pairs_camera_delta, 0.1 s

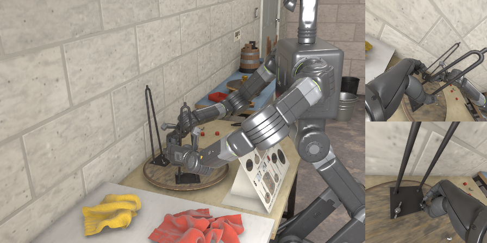R -52 149 1722, -8 95 31, -44 -31 84, 0, tips 10 38 122, 16 62 125, 6 44 72, -10 41 64, -21 39 58. L 3 93 1391, 24 -14 96, 97 1 -24, 80, tips 15 1 124, 21 -94 125, 4 -94 126, -13 -95 122, -27 -95 107. Base. Camera 818, -4 -93 -37

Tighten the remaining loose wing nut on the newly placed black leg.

R: position x=-2 y=+1 z=-3 rotation rx=+0.3 ry=+6.0 rz=+2.4 grip=+6 thumb thumb_x=+5 thumb_y=-7 thumb_z=+2 index index_x=-1 index_y=+0 index_z=+0 middle middle_x=+0 middle_y=+0 middle_z=-1 ring ring_x=+0 ring_y=+0 ring_z=+0 little little_x=+0 little_y=+0 little_z=+0 | L: position x=+0 y=+0 z=-1 grip=-1 thumb thumb_x=+0 thumb_y=+0 thumb_z=+0 index index_x=+0 index_y=+1 index_z=+0 middle middle_x=+0 middle_y=+0 middle_z=+0 ring ring_x=+0 ring_y=+0 ring_z=+0 little little_x=+0 little_y=+0 little_z=+0 | base forward=+0 left=+0 turn_left=+0.0
